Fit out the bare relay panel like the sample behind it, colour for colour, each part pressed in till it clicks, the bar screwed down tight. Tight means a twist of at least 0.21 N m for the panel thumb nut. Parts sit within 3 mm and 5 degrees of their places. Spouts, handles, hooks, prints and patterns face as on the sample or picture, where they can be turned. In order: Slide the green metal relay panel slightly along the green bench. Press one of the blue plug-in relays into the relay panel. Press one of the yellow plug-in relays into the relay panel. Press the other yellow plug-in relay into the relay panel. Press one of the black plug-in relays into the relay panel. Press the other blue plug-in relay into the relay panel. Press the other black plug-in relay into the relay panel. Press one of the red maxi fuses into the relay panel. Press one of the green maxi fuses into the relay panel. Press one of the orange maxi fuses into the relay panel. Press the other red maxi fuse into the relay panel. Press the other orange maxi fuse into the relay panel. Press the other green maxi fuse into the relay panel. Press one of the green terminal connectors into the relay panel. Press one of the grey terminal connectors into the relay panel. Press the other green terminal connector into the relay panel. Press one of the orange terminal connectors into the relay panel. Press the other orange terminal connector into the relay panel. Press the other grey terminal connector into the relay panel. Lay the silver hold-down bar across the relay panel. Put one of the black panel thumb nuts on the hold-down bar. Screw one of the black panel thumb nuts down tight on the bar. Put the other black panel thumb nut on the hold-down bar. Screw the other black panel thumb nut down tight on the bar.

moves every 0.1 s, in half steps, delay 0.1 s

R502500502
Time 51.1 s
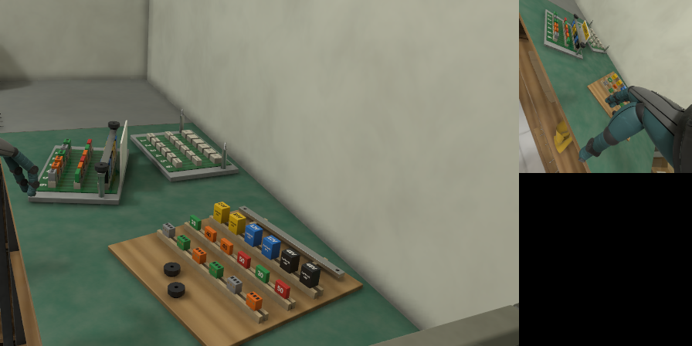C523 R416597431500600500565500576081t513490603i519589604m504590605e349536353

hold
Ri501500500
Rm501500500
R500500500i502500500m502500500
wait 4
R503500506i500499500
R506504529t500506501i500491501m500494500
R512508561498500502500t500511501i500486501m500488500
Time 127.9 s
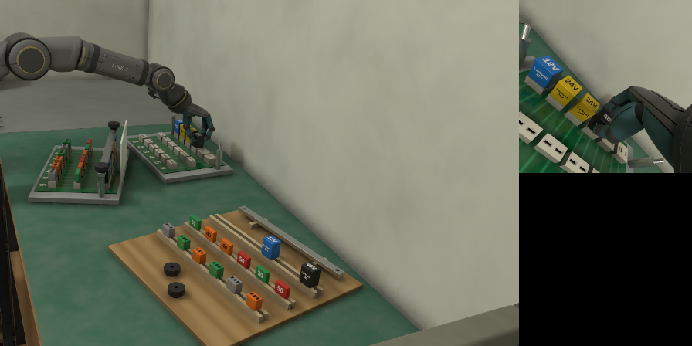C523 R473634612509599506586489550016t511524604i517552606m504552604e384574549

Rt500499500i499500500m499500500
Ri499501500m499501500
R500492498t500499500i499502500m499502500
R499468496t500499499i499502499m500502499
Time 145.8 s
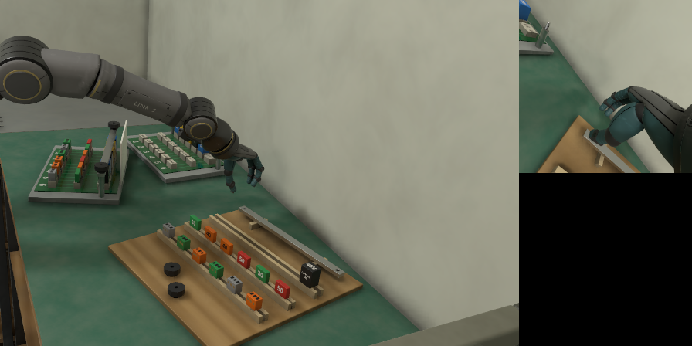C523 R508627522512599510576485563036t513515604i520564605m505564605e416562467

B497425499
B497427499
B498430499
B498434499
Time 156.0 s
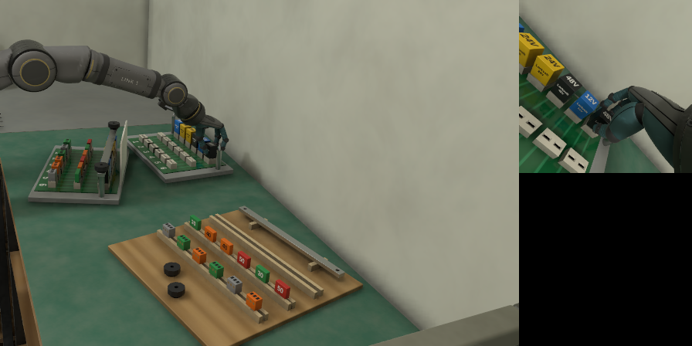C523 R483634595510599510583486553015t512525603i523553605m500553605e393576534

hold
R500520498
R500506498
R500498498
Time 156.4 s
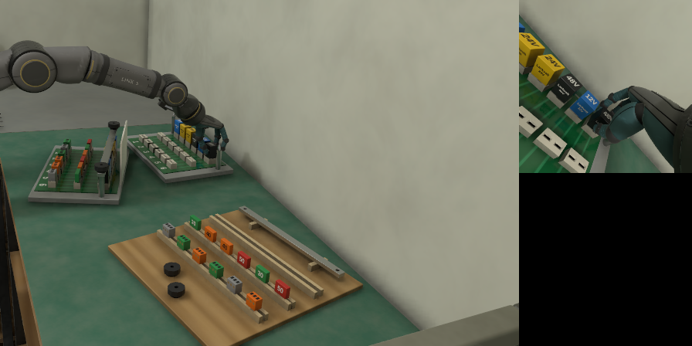C523 R483634595509599510583487554015t512525603i523553605m500553605e393575534

R500494498t504530487i495485495m504484493
Rt501511497i498495499m502495498
Rt500499500i501500500m499500500
Ri501501500m499501500
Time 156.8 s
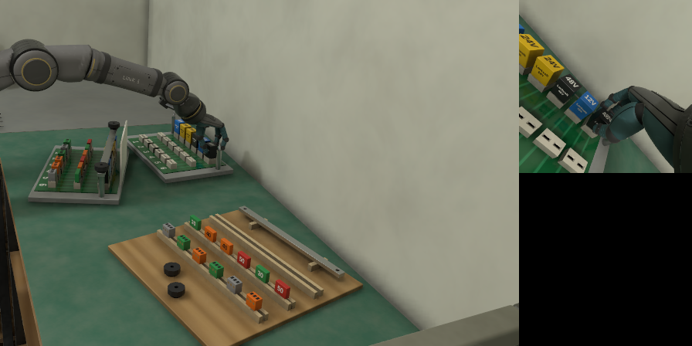C523 R483634595508599509584488554018t512524604i523554605m501555605e393575534

R500492498t500499499i501501499m499501499
R500466498t500499499i500502499m499502499
R500438492t500494500i500506500m499505500
R503412471500498500500t501492501i498509500m502510500
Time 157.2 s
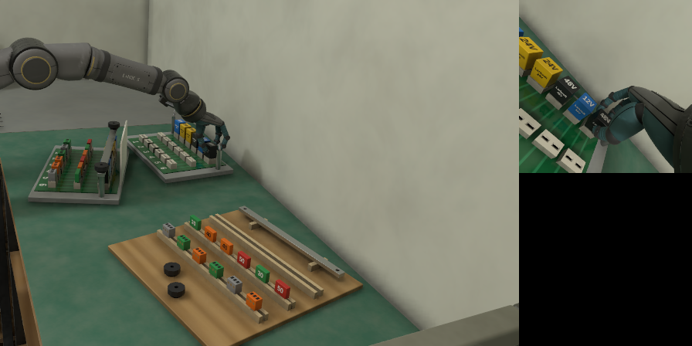C523 R483629594508599509584488554024t512521603i524557605m500558605e393573533

R506408444t501500501i496500500m506500500
R509434411500496500500t501510499i496493499m505495499
R511472386498496500500t500502500i498498500m503499500
R510502372498494500500t500500501i500500501m501499500
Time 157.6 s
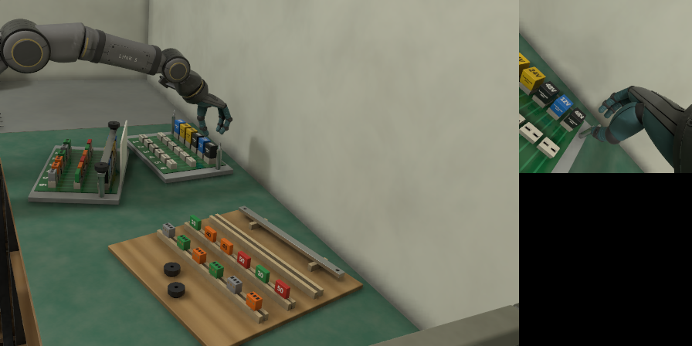C523 R484618582508599509583488555021t513523603i520557605m505558605e392562525

R511514368498494500500t501514497i499494499m500493498
R511516366498494500500t500500501i500499500m500499500
R511516366498494500500t501508498i500495499m500496499
R511518366498494500500t500493501i501503500m500502501
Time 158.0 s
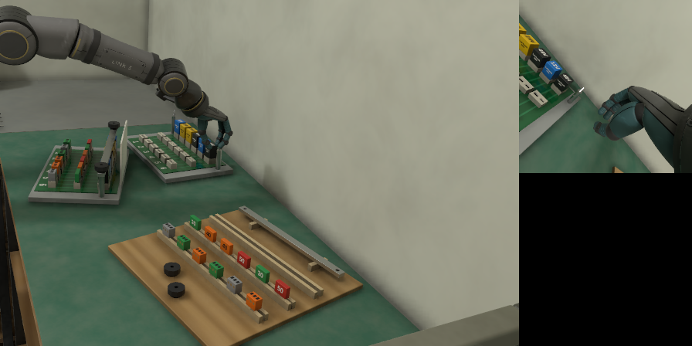C523 R486620559508599508581489558016t513527604i520555605m505556604e392556511

R511516368498492498500i500502501
R511518368i500503501m500502501
R511518368498494500500
R511520368498494500500
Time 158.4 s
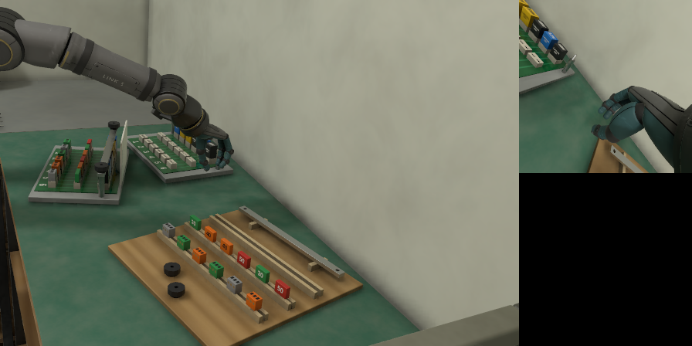C523 R488623537508599507578489561022t513522604i520557605m505557605e393556497

R512524371
R509532388498496500500
R508538413
R504530448
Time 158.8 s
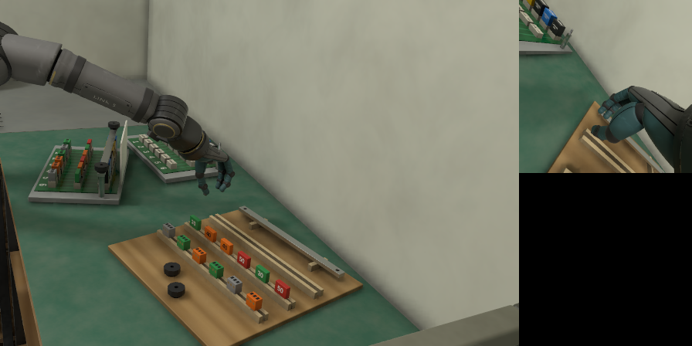C523 R490628517508599507576490564022t513522604i520557605m505557605e394561487

hold
hold
hold
B500499500
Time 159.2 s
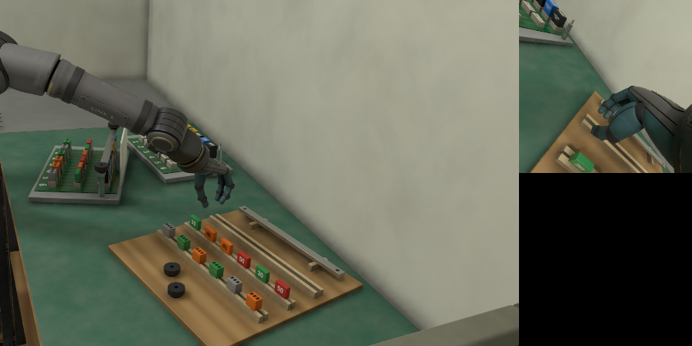C523 R490630514508599506576490564022t513522604i520557605m505557605e394563485

B499492500
B498478500
R501500496 B497462500
B496449500
